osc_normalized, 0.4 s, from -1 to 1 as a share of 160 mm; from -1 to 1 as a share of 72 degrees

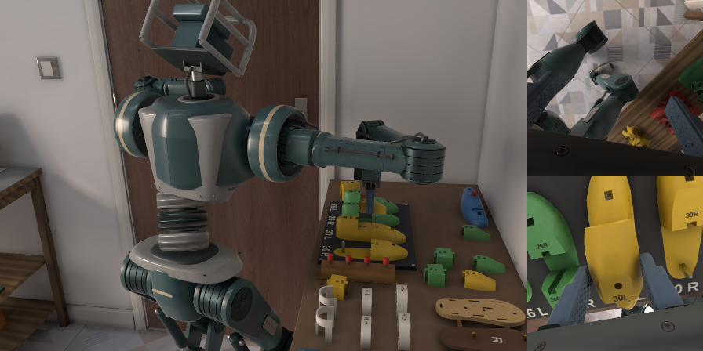R 301 -348 111, 0 0 -100, -94 -35 0, 50. L 250 120 202, 0 -1 -100, 70 -71 1, 110. Base. Camera -965 -794 716, 79 49 -36, 51 -86 -4

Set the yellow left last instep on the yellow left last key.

[-0.002, 0.003, -0.067, 0.001, -0.002, 0.003, 0.33, 0.000, 0.000, 0.000, 0.000, 0.000, 0.000, -1.00, 0.000, 0.000, 0.000]
